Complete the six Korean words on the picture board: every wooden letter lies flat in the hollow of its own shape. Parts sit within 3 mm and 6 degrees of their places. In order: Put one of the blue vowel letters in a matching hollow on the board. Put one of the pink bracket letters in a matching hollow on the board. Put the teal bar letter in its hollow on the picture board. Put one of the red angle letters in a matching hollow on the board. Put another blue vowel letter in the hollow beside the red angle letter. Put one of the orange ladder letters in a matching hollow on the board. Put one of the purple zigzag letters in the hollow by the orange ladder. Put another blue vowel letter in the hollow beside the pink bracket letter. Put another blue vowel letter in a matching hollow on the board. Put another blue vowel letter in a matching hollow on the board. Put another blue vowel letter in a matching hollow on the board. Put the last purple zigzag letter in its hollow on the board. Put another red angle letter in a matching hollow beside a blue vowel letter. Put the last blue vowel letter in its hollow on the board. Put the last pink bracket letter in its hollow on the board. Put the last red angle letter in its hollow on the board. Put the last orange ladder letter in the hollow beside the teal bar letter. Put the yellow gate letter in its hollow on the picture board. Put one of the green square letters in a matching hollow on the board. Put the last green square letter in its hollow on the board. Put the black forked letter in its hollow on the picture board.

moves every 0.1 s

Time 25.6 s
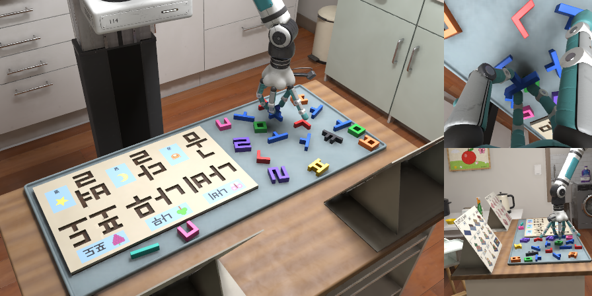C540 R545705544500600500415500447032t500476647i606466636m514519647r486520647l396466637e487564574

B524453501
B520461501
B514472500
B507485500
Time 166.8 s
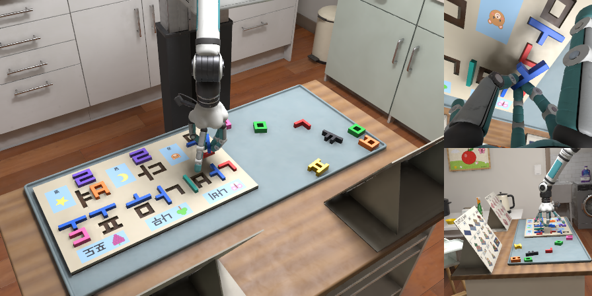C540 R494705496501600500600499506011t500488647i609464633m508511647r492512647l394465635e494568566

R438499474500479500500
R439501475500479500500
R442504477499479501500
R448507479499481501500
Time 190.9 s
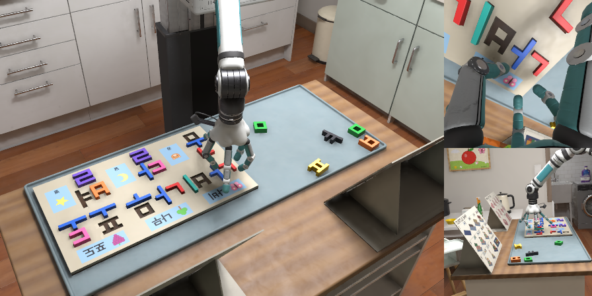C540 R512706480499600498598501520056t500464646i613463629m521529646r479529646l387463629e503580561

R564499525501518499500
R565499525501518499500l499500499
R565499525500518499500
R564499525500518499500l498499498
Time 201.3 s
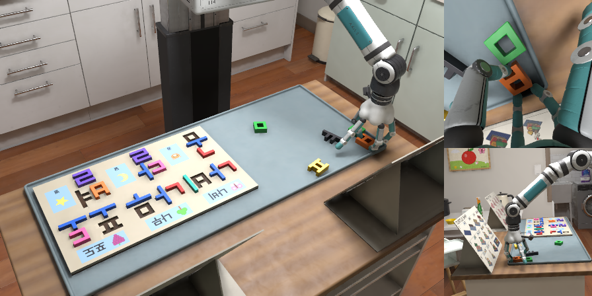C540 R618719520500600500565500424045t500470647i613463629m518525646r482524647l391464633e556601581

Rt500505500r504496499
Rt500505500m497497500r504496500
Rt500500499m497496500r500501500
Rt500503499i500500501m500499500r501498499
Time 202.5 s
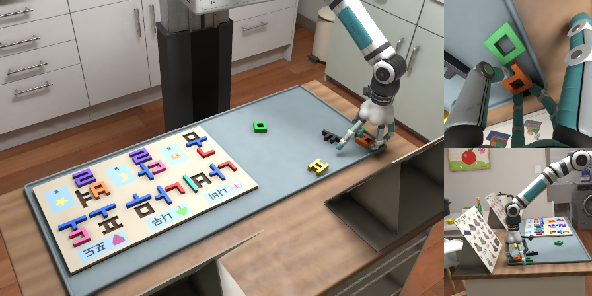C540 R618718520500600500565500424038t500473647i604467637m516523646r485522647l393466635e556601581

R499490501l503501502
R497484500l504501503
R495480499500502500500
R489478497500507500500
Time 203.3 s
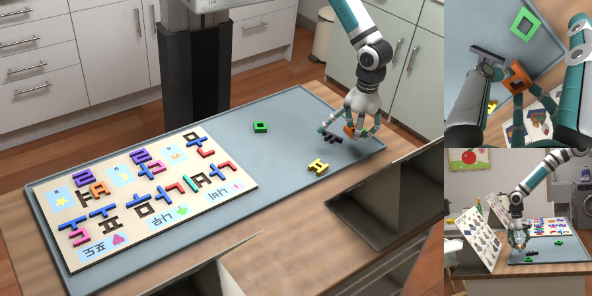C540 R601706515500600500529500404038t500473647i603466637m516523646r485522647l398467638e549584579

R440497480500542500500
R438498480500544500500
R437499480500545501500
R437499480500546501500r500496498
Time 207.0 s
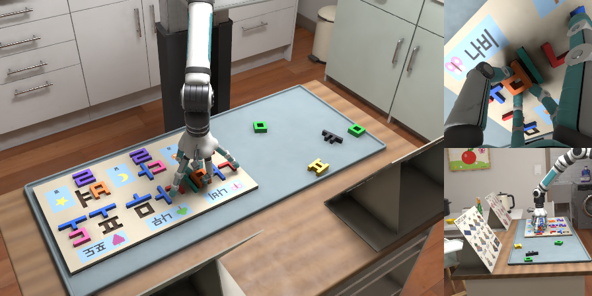C540 R488716478500600499444501583038t500473647i602466637m516522646r485521646l398467638e491588558

R500502501
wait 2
R500499501
hold
Rr500498500
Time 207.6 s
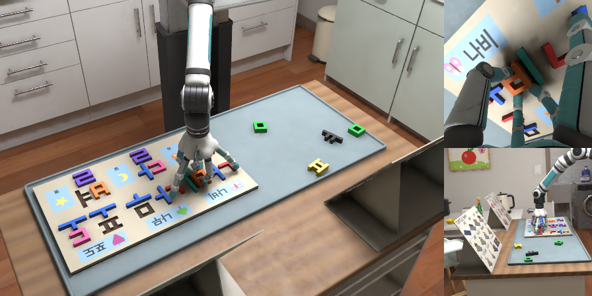C540 R488717478500600499444501583038t500473647i602466637m516522646r485521646l398467638e491589558

R500500501t500501499m500499500r500499500
Rt500499500m500501500r499500500
Rm501501500r499501500
Rt500499500m501501500
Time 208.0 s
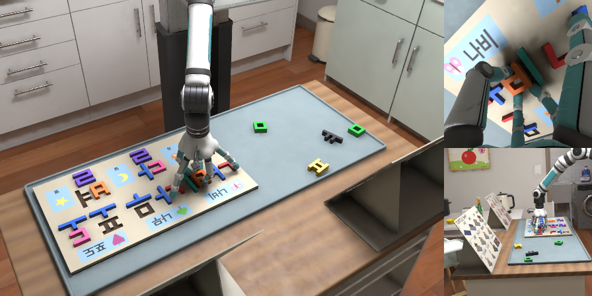C540 R488717478500600499444501583040t500472647i602466637m517524646r484522646l398467638e491589558

Rm501501500r499502500
Rt500496500m502502500r497503500
R500496501t500492500i503499498m503504500r496506500l497499497
R500492501i507498495m503504500r495506500l493498495
R501486501t500497500i508498494r498503501l492497494
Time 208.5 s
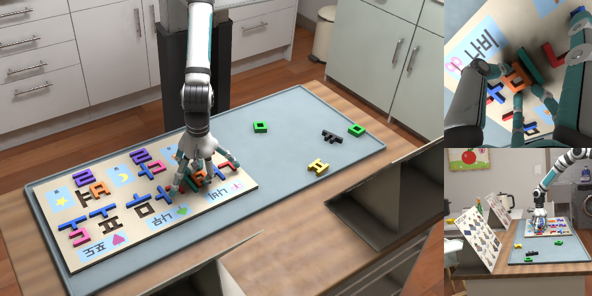C540 R488715478500600499444501583051t500465647i606465635m519527646r481527646l394466635e491588558

R504483502t500501500i506498495m501501501l494498495
R515482504500499500500i503499497m500499501l497499497
R527484506500498500500
R543490509500497500500i502500498l498499498
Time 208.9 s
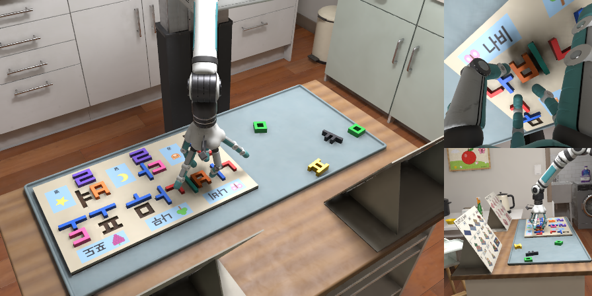C540 R494709480500600498443501582052t500466647i610464632m520527647r480528647l389464630e494582560

R556494510500497500500i503499497
R564497512501496500500r500499500l499500499
R566499513501496500500
R567500513500496500500i503499497
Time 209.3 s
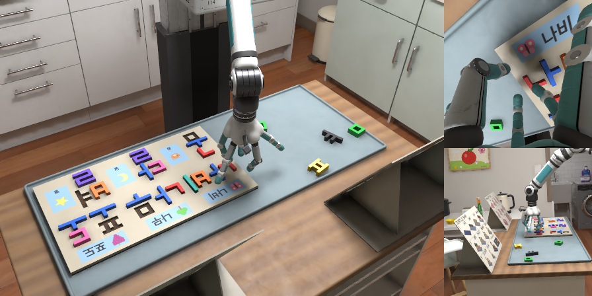C540 R517707483500600499439501579051t500466647i611464631m520527647r480527647l387463629e508580562

R567500513500496500500
R567501513501496499500
R566503512501496499500
R564505511500496499500
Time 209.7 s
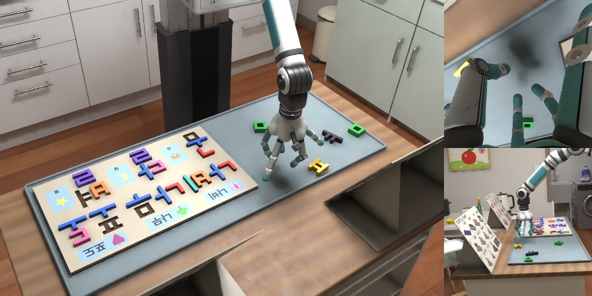C540 R547708488500600500435500576051t500466647i611464631m520527647r480527647l387464629e523584565

R559506511500496500500
R546506509
R531505506500499499500
R516503504500499499500
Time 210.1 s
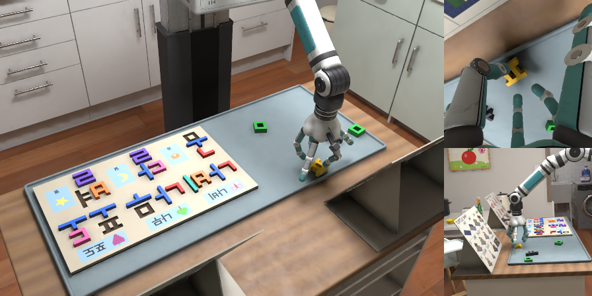C540 R571711491499600500431499573051t500466647i611464630m520527647r480527647l387464629e534591567

R505502502
R501500500
hold
hold
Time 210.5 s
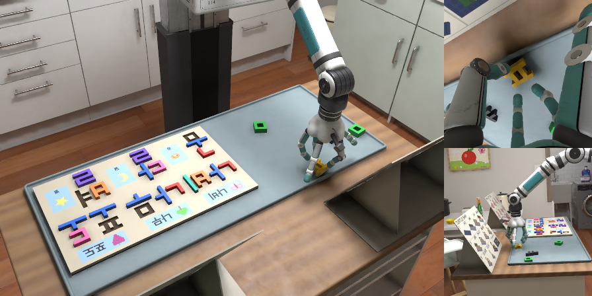C540 R574712492500600500431500572051t500466647i611464630m520527647r480527647l387464629e535592567

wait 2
R498499501
R497499501
R497499500
hold
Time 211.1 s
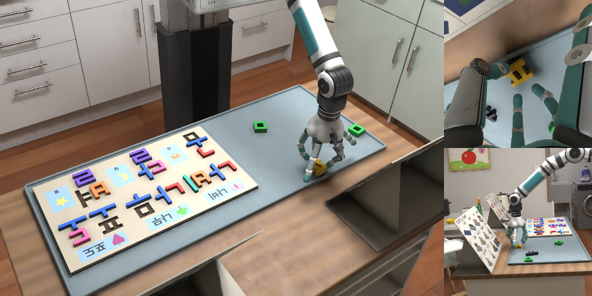C540 R574712492500600500431500572051t500466647i611464630m520527647r480527647l387464629e534592567

hold
hold
R499505501
R499511501
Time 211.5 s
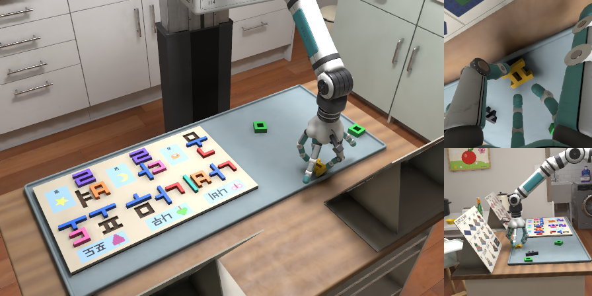C540 R574714492500600500431500572051t500466647i611464630m520527647r480527647l387464629e534593567

R499512500
R499509500
R498506501
R498503501
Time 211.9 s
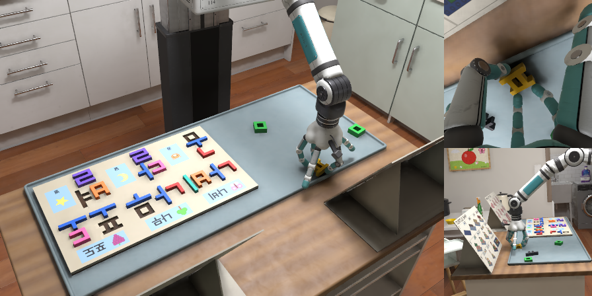C540 R574718492500600500431500572051t500467647i611464630m520527647r480527647l387464629e535596566

hold
R497502502
R496502503500500500500
R496502504
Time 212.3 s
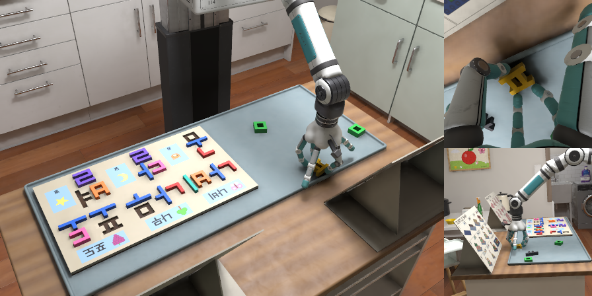C540 R574718492501600499431501572052t500466647i611464630m520527647r480527647l387464629e535596566

R496503503
hold
Rt500502500
hold
Rt500503500i501500499m498498500r502498500
Rt500506500m496495500r504496500
Rr504496500
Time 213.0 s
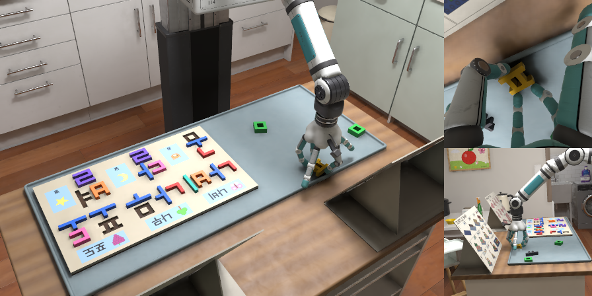C540 R573718492501600499430501572048t500467647i611464631m518525647r482525647l387464629e534595566

Rt500506500i502499498m496495500r504495500
Rt500501499m499499499r502497499
R499498501t500504498i501499499m498497498l502500502
Ri499500501m499497498l505501504
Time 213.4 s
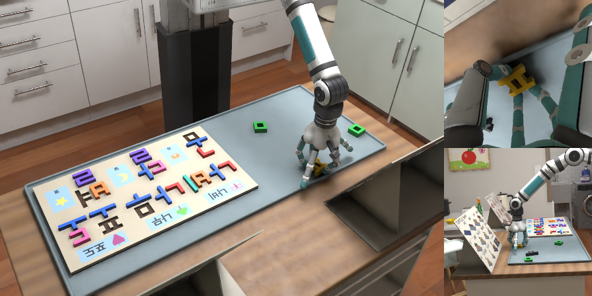C540 R573719493500600500431500572042t500469647i611464631m516523647r484523647l387464629e534596566

Rt500505498i498501502m499497499r501498499l506502505
Ri497501502r501497499l505502504
Ri498501502l504502504
hold
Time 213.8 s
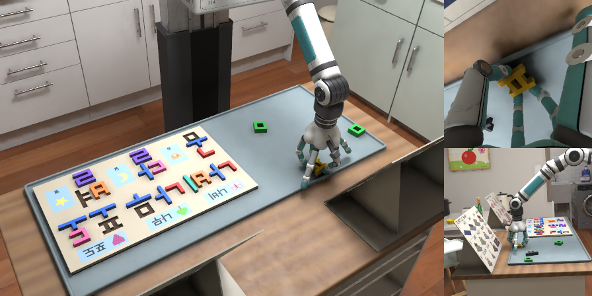C540 R573719493500600500431500572041t500470647i608465633m516523647r484523647l393465635e534596566

Ri497501503m499496499l503501502
R499498501i499500501r500497499l499500499
R499495501m500496499l499499499
R499491500l501500500
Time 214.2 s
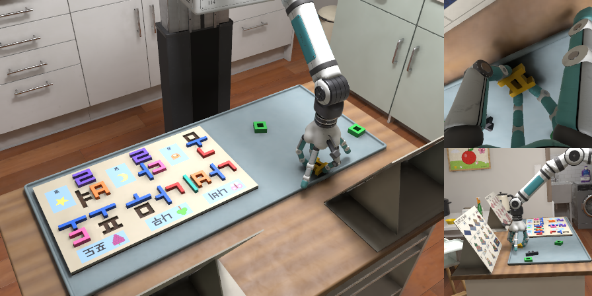C540 R573718493500600500431500572041t500470647i607465634m516522647r484523647l394466636e534595566

R499485500
R499480500
R499478500
R498480501
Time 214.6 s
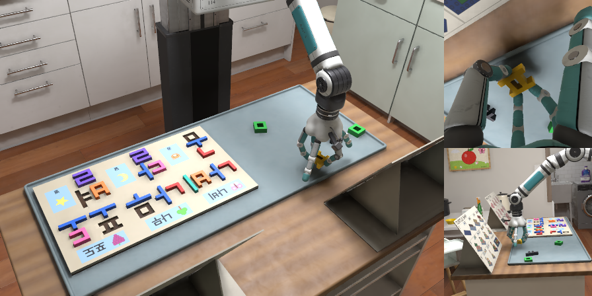C540 R573711493500600500431500572041t500470647i608465634m516522647r484523647l397467637e534590567

R499483501
R499488501
R499494501
hold
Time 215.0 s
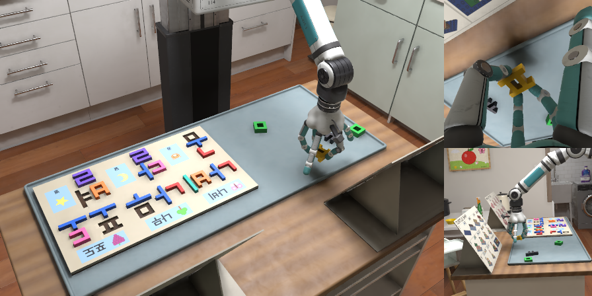C540 R573706493500600500431500572041t500470647i608465634m516522647r484523647l397466637e533586568

hold
B500499500
B501493500
B502480500
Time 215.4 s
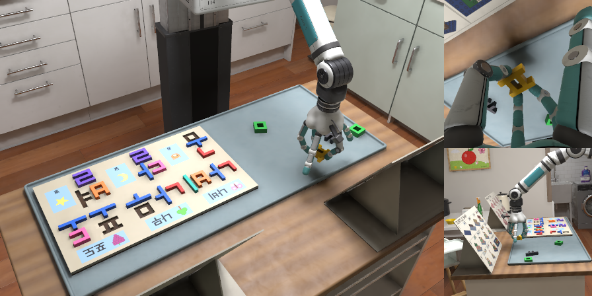C540 R572706492500600500431500572041t500470647i608465634m516522647r484523647l397466637e532586568

R497499499 B503466500
B504454500
B505446500
B506441500
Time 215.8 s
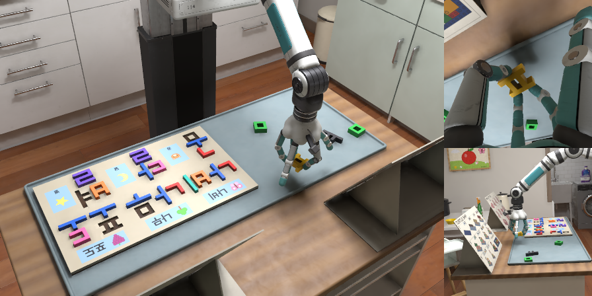C540 R553706480500600500431500572041t500470647i608465634m516522647r484523647l397466637e516586558

B506441500
B506444500
B505450500
B504460500
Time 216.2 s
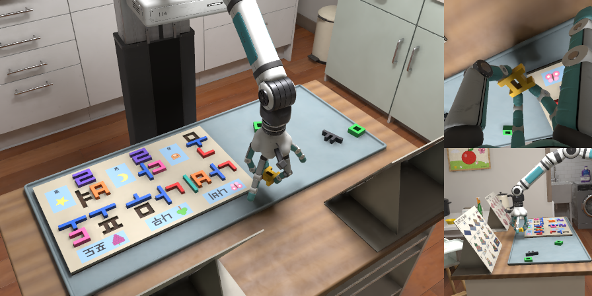C540 R535706469500600500431500572041t500470647i608465634m516522647r484523647l397466637e495586545

B502472500
B501486500
hold
hold
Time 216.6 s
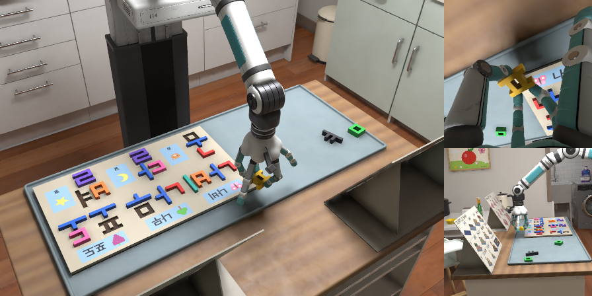C540 R528706465500600500431500572041t500470647i608465634m516522647r484523647l397466637e489586541

hold
hold
hold
hold
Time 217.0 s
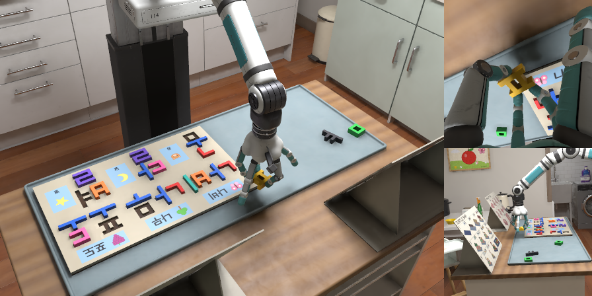C540 R528706465500600500431500572041t500470647i608465634m516522647r484523647l397466637e489586541

hold
hold
R497499500
R493499499
R484499496500501500500
